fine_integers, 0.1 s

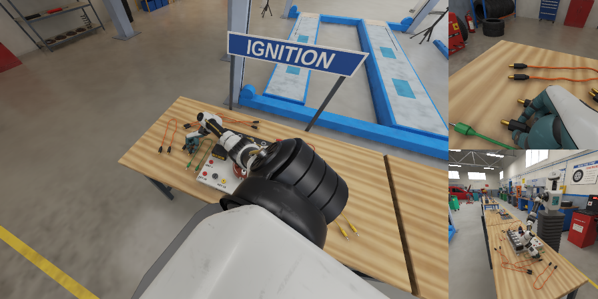R 492 -337 14, -15 49 -86, 96 27 -1, 3, tips 16 34 124, 16 59 125, 7 44 71, -10 40 63, -21 39 57. Base. Head -52 55. Camera 36 -62 736, 35 -45 -82, -79 -61 0
49226,-33671,1423,-16098,-21296,-4382,287,1609,3371,12416,1591,5906,12538,673,4411,7097,-1013,4039,6272,-2104,3911,5666,0,0,0,-9127,9612

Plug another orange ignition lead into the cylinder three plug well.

49250,-33696,1530,-16100,-21305,-4380,0,1809,6071,11216,2091,3306,11238,671,4411,6857,-1015,4044,6032,-2005,4013,5509,-15,0,0,-9124,9612
